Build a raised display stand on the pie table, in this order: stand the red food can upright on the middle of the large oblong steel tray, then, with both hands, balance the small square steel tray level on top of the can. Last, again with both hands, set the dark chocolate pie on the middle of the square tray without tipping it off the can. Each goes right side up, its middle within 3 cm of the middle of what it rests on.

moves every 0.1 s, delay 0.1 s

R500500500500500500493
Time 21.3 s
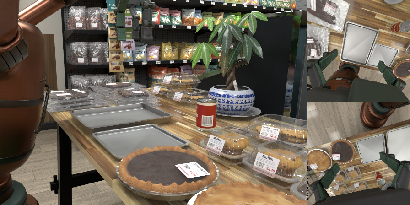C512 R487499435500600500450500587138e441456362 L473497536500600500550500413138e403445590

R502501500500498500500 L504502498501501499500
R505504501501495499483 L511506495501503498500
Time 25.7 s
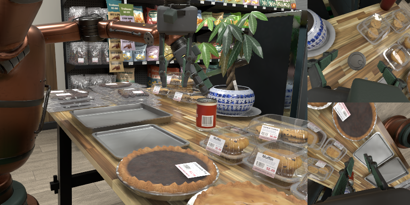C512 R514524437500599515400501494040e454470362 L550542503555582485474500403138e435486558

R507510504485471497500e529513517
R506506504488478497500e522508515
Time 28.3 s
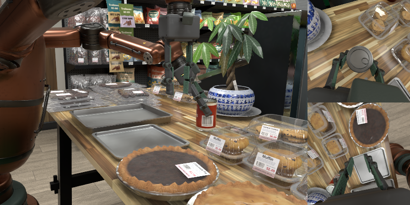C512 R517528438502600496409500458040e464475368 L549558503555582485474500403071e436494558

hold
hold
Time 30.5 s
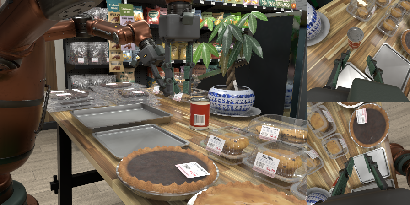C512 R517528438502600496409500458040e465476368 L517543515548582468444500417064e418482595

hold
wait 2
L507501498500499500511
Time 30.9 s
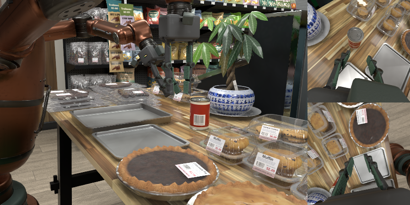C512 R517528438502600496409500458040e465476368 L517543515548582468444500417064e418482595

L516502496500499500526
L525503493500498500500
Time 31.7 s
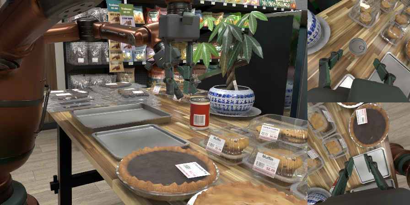C512 R517528438502600496409500458040e465476368 L532546511549582470448500415116e426486583

L531529488500498499487e517520465
L524531489
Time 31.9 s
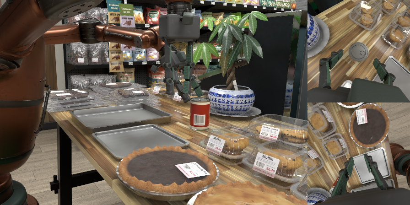C512 R517528438502600496409500458040e465476368 L538549509549582471449500414108e429488577

L517528492
L510518495
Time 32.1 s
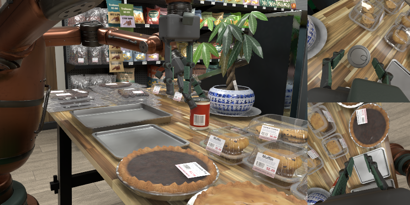C512 R517528438502600496409500458040e465476368 L542555507549582471449500414104e432492572

hold
hold
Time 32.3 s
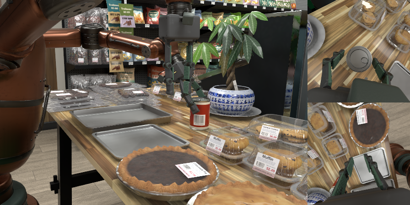C512 R517528438502600496409500458040e465476368 L544558506549582471450500414104e433494569

L500500500500500500460
hold
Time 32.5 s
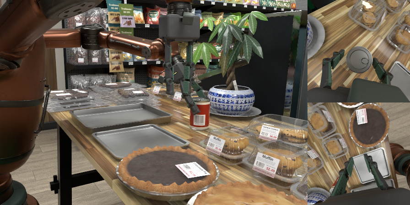C512 R517528438502600496409500458040e465476368 L544558506550582471450500414104e433495569

hold
hold
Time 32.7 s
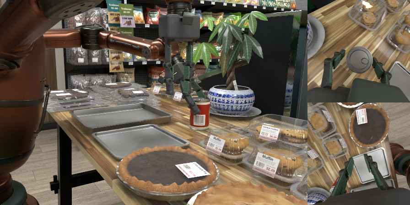C512 R517528438502600496409500458040e464476368 L544558506550582471450500414095e433495568

hold
hold
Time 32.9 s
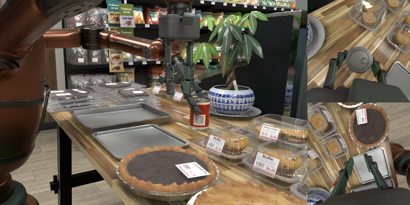C512 R517528438502600496409500458040e464476368 L544558506549582471450500414078e433495568

hold
hold
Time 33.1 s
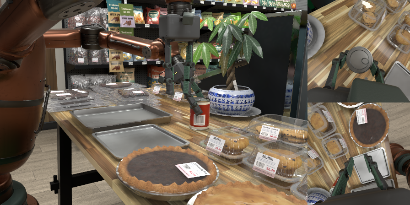C512 R517528438502600496409500458040e464476368 L544558506550582471450500414072e433495568

hold
hold
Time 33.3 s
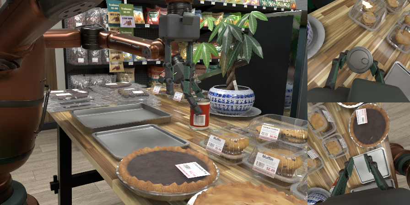C512 R517528438502600496409500458040e464476368 L544558506550582471450500414072e433495568

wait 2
L498491500
L497480501
L492465502500501500500
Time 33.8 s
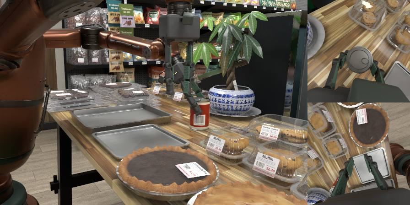C512 R517528438502600496409500458040e464476368 L544558506549582471450500414072e433495568

L485454505500502499500e491471518
L468459510500506500500
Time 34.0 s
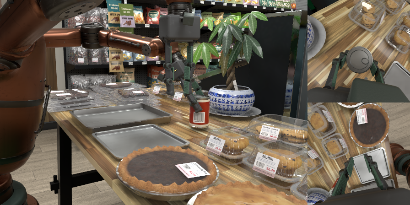C512 R517528438502600496409500458040e465476368 L544554506549582471449500414072e433493569

L453470516500509500500
L440484521500512500500
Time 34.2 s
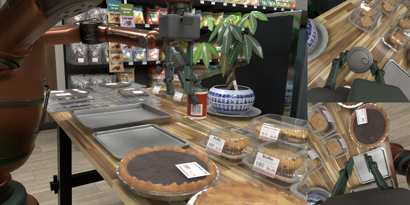C512 R517528438502600496409500458040e464475368 L540547507549582470448501415072e431488573

L433492523499514500500
L430497523500515500500e462496560
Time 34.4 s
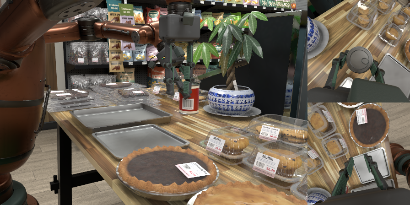C512 R517528438502600496409500458040e464475368 L532544510548582468443501418072e426485583

L430499523500515501500e460496555
L430499522500515501500e459496550
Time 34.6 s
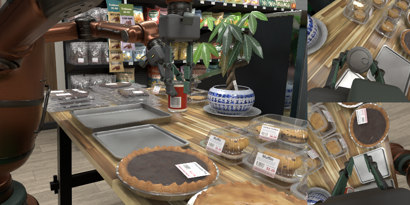C512 R517528438502600497409500458040e464476368 L521543514545581464437501422072e420485593

L430499523500515501500e456495547
L430499523500515501500
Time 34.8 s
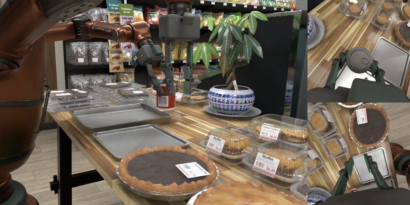C512 R517528438502600497409500458040e464476368 L510543517542582461431501428072e413484601

L430500523500515501500
L430501522500515501500
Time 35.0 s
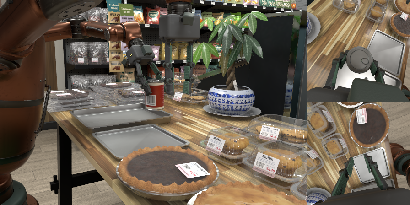C512 R517528438502600497409500458040e464475368 L499543521539582457425501433072e406483608

L432504522500514501500
L438511520500512501500e455503530
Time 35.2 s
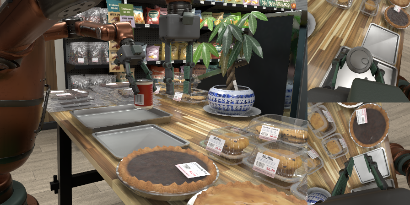C512 R517528438502600496409500458040e464475368 L488543524535582455420501439072e398483615

L447518517500510501500e461507525
L460522513e472509517
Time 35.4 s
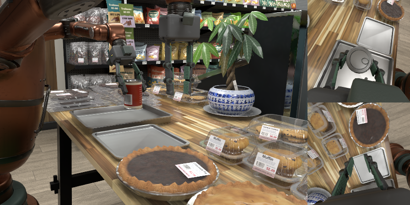C512 R517528438502600496409500458040e464475368 L478544527532582452416501445072e391484620

L472522509e480509512
L484515505500502500500e489506506
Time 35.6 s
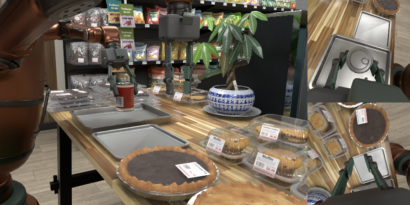C512 R517528438502600496409500458040e464476368 L470548530530582451414500449072e385485623

Le494501503
hold
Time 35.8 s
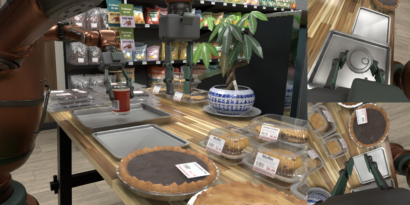C512 R517528438502600496409500458040e464475368 L467551531529582450413500450072e383487624

hold
hold
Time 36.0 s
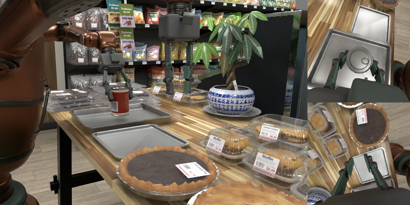C512 R517528438502600496409500458040e464475368 L466552531529582450413500450072e382487625

hold
L500503500
L500509500
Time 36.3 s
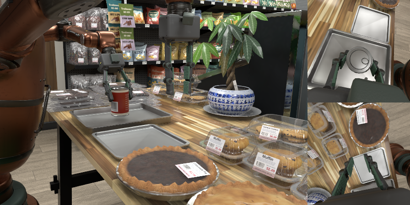C512 R517528438502600496409500458040e464475368 L466552531529582450413500450072e382487625

L500514500
L500514500
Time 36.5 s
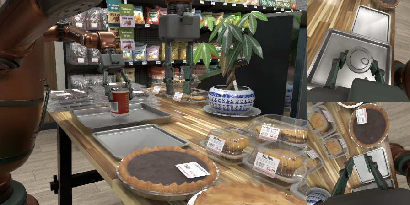C512 R517528438502600496409500458040e464475368 L466553531529582450413500450072e383487625

L499510501
hold
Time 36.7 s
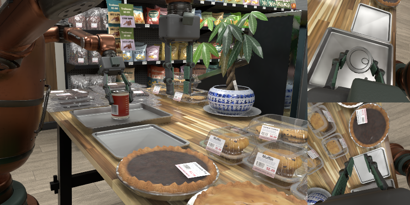C512 R517528438502600496409500458040e464475368 L467556531529582450413500451072e383489625

hold
hold
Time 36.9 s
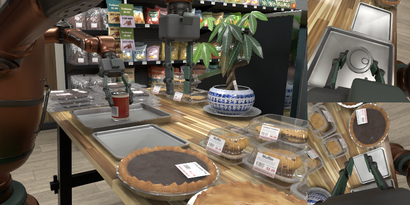C512 R517528438502600496409500458040e464475368 L467557531529582450413500450072e383490625

L499501500500500500530
hold
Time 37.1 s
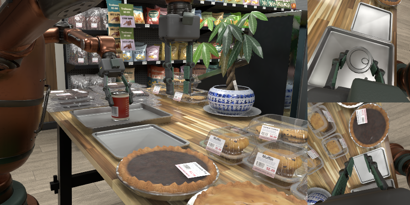C512 R517528438502600496409500458040e464475368 L467557531529582450413500450072e383490625

hold
hold
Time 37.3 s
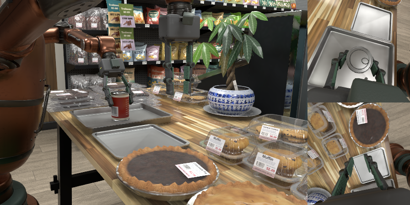C512 R517528438502600496409500458040e464475368 L466557531529582450413500450078e383490625

hold
hold
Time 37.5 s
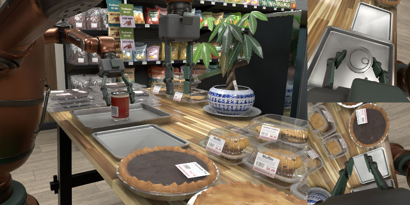C512 R517528438502600496409500458040e464475368 L466557531529582450413500450095e383490625

L500500500
hold
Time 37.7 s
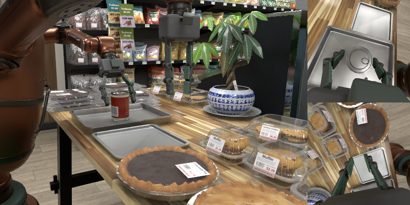C512 R517528438502600496409500458040e464475368 L467558531529582450413500450102e383490625

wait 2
R500505506 L500491500
R500512514500499500500 L500480500
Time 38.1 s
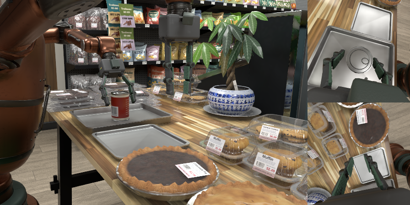C512 R517528438502600496409500458040e464475368 L467558531529582450413500450102e383490625

R500524526501498500500 L500464500
R500532535501498500500 L499453498501500500493
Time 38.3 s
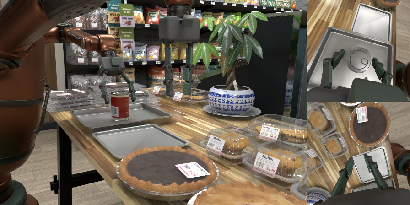C512 R517530441502600496409500458040e465476369 L467554531529582450413500450102e383489625

R499540543502497501500 L498453485503500502500e510469489
R500544548502497501500 L496461470506500504484e525465479
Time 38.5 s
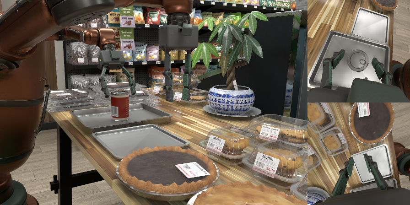C512 R517536446501600497410500456040e469478371 L466547531529582451413501450100e382486625

R500547550502496501500 L495479452510500506500
R500547550 L494495441513500507487
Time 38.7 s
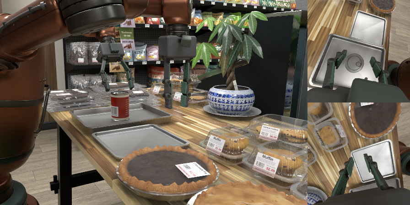C512 R517543454501600498411500455040e473482375 L466541526527584453413500450086e385480622

R500544548502497500500 L493507434514500508500
R500540545502497500500 L493512432515500508484
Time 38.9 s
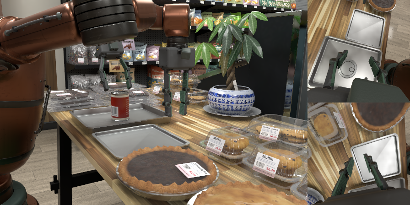C512 R517550462500600498412499453040e479488380 L465540516523588460413500450079e393475616

R500533536 L492514431515500508500
R500525527502498500500 L492514431515500508485e557479421
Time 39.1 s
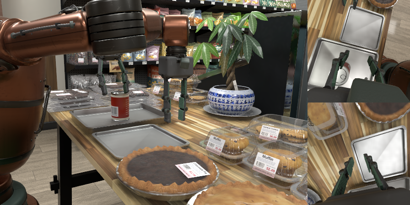C512 R517557469500600499412499452040e483492385 L464542505519592467413500450068e404472607

R499515516 L492515432514500508500e551483414
L492516433514500507487e544486411
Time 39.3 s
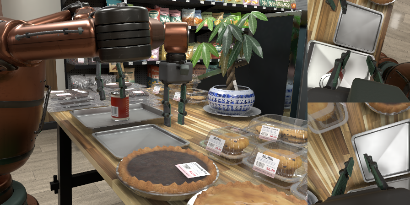C512 R517561473499600500413499451040e485496389 L463545494514596475413500450059e414469595

L492524435514500507500e539497411
L492531438513500506489e533505413
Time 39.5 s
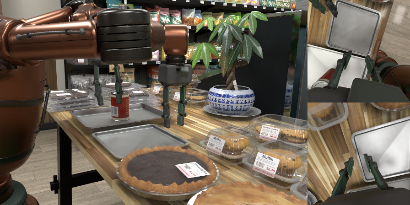C512 R517562475500600500413500451040e486497390 L462547483510598482413500450050e422466581

Re500497500 L493535444512500506500e525511418
L494534450510500505494e519514425
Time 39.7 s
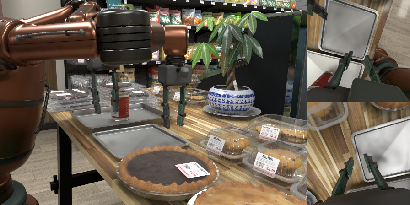C512 R517562475500600500413500451040e486497390 L461552473506599490413500450043e428466566

L495527460508500504500
L496521469506500503500
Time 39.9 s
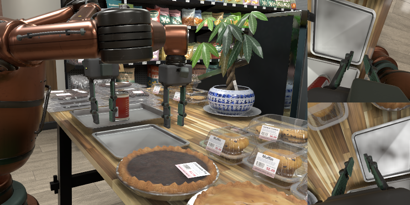C512 R517562475500600500413500451040e486497390 L461558465503600496413500450040e432469554

L498513482
hold
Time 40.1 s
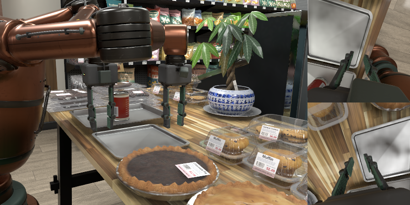C512 R517562475500600501413500451040e486496390 L460561461501600500413500450040e433471545

hold
hold
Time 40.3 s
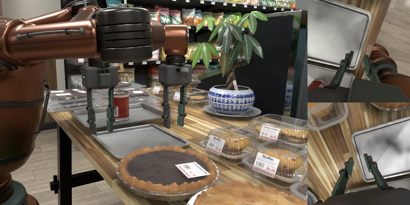C512 R517562475500600501413500451040e486496390 L460562459500600500413500450040e434472542

hold
hold
hold
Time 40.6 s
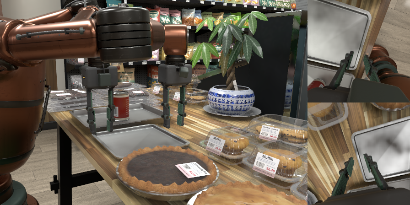C512 R517562475500600501413500451040e486496390 L460562459500600500413500450040e434472542

R500505501500500500497 L499505501500500500497
R500512500500500500495 L499512501
R499519500 L499519500500500500495
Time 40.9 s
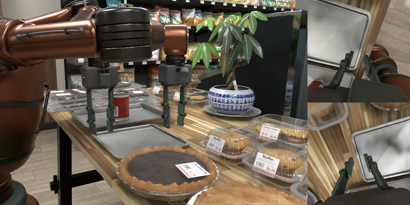C512 R517562475500600501413500451040e486496390 L460562459500600500413500450040e434472542

R499523500 L499523500500500500497
R499522501 L499522500
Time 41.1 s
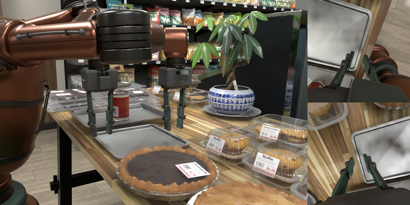C512 R517565475500600500413500451035e486498390 L460565459500600500413500450035e434474542

R499519501 L500519501
R499512501 L500512501
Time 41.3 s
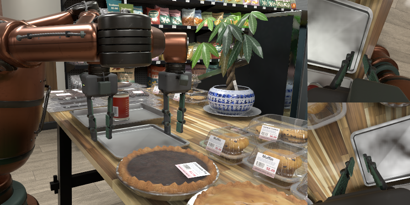C512 R517569475500600500413500451035e486499390 L460569459500600500413500450034e435476541

hold
hold
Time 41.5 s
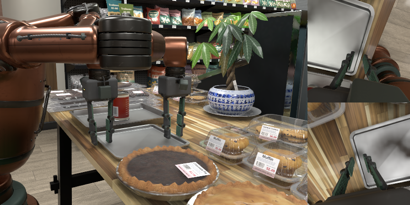C512 R517571475500600500413500451035e486501390 L460572460500600500413500450034e435477541

R499500500500500500465 L499500500500500500466
hold
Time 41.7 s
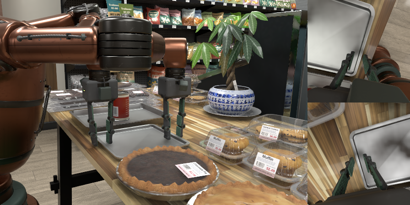C512 R516572475500600501413500451035e486501390 L460572459500600500413500450034e435478541

R500500500
hold
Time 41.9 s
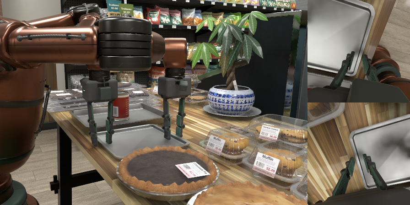C512 R516572475500600501413500451030e486501390 L460572459500600500413500450030e435478541

hold
hold
